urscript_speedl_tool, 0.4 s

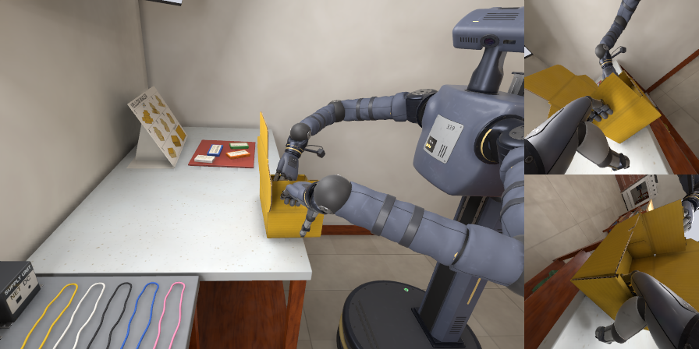R 81 503 921, -44 90 6, 3 9 -100, 72, tips 15 3 124, 21 90 126, 4 90 125, -13 91 122, -27 93 108. L 115 418 643, -17 94 29, 11 31 -94, 79, tips 15 2 125, 21 -93 125, 4 -91 125, -13 -93 122, -27 -94 107. Base. Camera 1326, 2 43 90, 100 -4 0

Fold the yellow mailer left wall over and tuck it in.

speedl(in_tool([0.000, 0.000, 0.000, 0.00, 0.00, 0.00]), a=5) # right
rq_move(67) # right
set_thumb([0.000, 0.000, 0.000]) # right
set_index([0.000, 0.000, 0.000]) # right
set_middle([0.000, 0.000, 0.000]) # right
set_ring([0.000, 0.000, 0.000]) # right
set_little([0.000, 0.000, 0.000]) # right
speedl(in_tool([-0.019, -0.094, 0.028, 0.25, -0.16, 0.17]), a=5) # left
rq_move(52) # left
set_thumb([0.000, -0.003, 0.000]) # left
set_index([0.000, -0.004, -0.001]) # left
set_middle([0.000, 0.000, 0.000]) # left
set_ring([0.000, 0.000, 0.000]) # left
set_little([0.000, 0.000, 0.000]) # left
set_base([0.000, 0.000, 0.000])
